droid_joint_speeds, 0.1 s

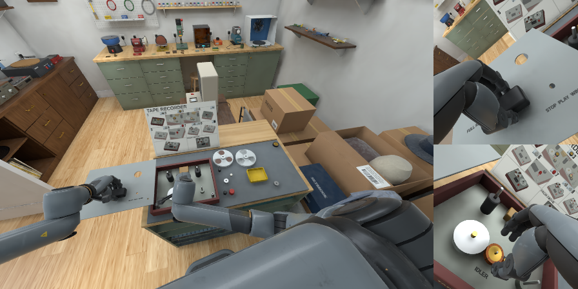R joints 11 13 -58 97 -18 -75 68, 465 23 83, 0 0 -100, 100 -4 0, 50, tips 17 13 124, 27 80 125, 6 80 125, -13 40 67. L joints 58 88 -104 118 10 -28 91, 505 294 154, -1 0 -100, -99 14 1, 29, tips 18 -23 123, 26 -69 125, 6 -69 124, -15 -68 121. Torso joints 830. Base. Head -19 49. Camera 125 -25 752, 62 -22 -75, -33 -94 0

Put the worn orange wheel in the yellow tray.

[0.02, -0.01, 0.05, 0.20, 0.04, -0.20, -0.11, 0.48, 0.000, 0.000, 0.000, 0.000, 0.000, 0.000, 0.000, 0.000, 0.000, 0.000, 0.000, 0.000, 0.28, 0.17, -0.14, 0.20, 0.25, -0.03, -0.18, 0.85, 0.000, 0.000, 0.000, 0.000, 0.000, 0.000, 0.000, 0.000, 0.000, 0.000, 0.000, 0.000, -0.077, 0.000, 0.000, 0.00, 0.00, 0.00]
